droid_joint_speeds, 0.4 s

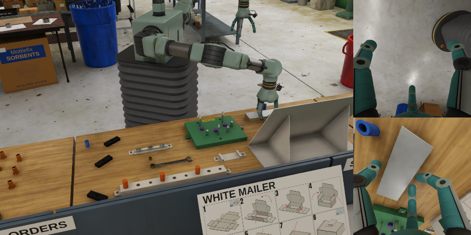R joints 94 20 -116 64 -99 83 -105, 616 -166 29, 0 0 -100, 52 -85 0, 56, tips 0 -73 147, 16 9 146, -15 9 146. L joints -10 120 5 107 -90 91 -100, 375 477 234, 0 0 -100, 0 -100 0, 142, tips 0 82 147, 71 -41 147, -71 -41 147. Torso joints 371. Base. Camera 684 -1477 788, -31 80 -52, 94 35 -3

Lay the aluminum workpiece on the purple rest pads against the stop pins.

[-0.03, -0.01, 0.00, -0.02, 0.00, -0.02, 0.00, 0.61, 0.000, 0.000, 0.000, 0.000, 0.000, 0.000, 0.000, 0.000, 0.000, 0.00, 0.00, 0.00, 0.00, 0.00, 0.00, 0.00, 0.00, 0.000, 0.000, 0.000, 0.000, 0.000, 0.000, 0.000, 0.000, 0.000, 0.000, 0.000, 0.000, 0.000]
